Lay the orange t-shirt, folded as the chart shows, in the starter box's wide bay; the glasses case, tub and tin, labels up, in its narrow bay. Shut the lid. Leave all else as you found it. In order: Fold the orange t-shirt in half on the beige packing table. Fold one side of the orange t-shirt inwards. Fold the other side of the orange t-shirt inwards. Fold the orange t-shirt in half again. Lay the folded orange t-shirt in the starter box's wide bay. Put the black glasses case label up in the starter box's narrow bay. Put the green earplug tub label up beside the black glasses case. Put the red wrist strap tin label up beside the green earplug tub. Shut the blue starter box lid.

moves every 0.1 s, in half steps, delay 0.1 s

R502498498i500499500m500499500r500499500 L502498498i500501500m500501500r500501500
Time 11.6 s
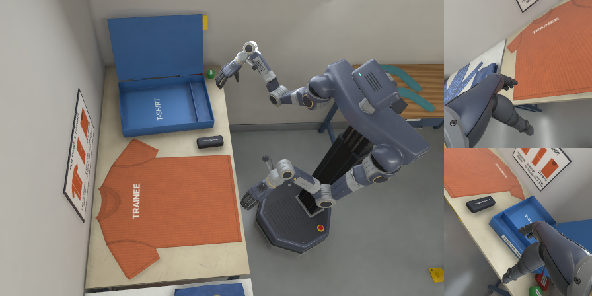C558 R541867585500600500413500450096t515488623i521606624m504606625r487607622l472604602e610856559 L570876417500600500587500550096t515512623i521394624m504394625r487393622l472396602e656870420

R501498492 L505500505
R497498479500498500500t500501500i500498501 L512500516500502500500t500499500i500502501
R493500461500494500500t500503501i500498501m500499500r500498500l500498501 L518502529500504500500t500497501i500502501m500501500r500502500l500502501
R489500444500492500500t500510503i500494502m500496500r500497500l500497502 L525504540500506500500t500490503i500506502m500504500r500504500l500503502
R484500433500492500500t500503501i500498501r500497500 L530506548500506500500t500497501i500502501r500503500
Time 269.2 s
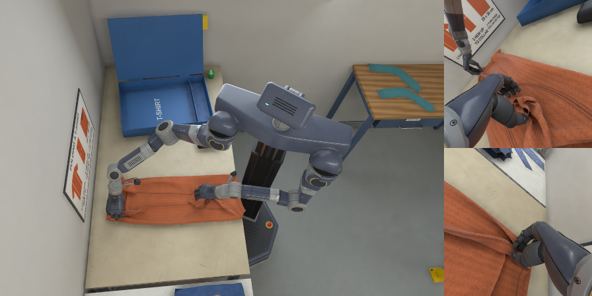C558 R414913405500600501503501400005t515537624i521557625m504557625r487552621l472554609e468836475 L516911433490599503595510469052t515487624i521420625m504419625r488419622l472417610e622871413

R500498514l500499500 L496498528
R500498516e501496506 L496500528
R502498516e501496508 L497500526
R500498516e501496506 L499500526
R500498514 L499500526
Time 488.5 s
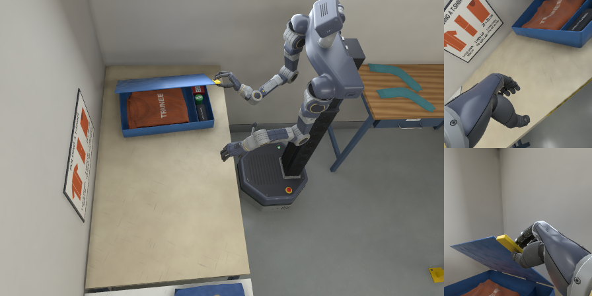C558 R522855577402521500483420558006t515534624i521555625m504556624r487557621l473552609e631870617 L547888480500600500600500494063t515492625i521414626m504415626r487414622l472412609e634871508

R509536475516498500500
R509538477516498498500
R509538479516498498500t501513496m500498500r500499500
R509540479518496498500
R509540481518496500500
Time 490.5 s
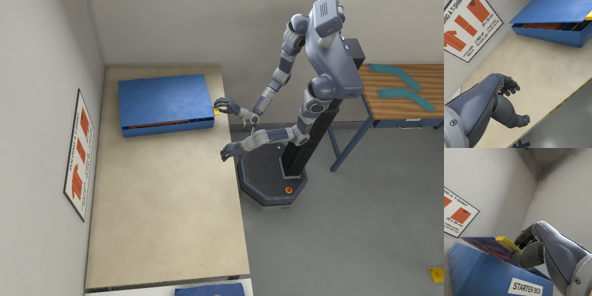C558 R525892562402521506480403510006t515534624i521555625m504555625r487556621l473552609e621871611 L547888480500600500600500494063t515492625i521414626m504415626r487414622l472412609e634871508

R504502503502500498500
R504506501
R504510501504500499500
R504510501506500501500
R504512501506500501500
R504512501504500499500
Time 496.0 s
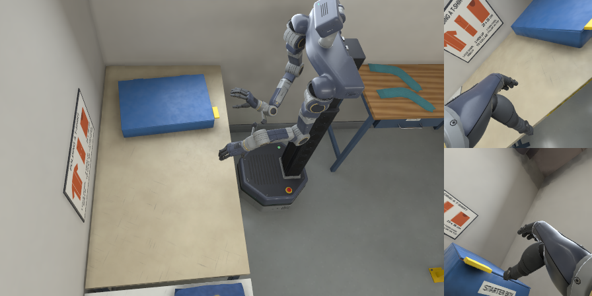C558 R550880567403522508479402502096t515491624i521602625m504604625r488603622l472601604e640866626 L547888480500600500600500494096t515512623i521395625m504394625r487393622l472396602e634871508

Rl500502499
Rr500501500
R502498500
hold
hold
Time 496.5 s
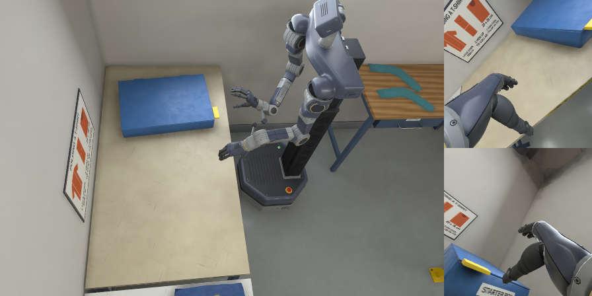C558 R550880567403521508479402502096t515488623i521606624m504606625r487607622l472604602e641866626 L547888480500600500600500494096t515512623i521394624m504394625r487393622l472396602e634871508

hold
hold
hold
hold
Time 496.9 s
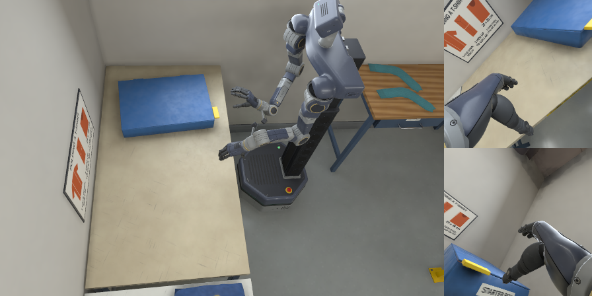C558 R550880567403521508479402502096t515488623i521606624m504606625r487607622l472604602e641866626 L547888480500600500600500494096t515512623i521394624m504394625r487393622l472396602e634871508

hold
hold
hold
hold
hold
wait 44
done
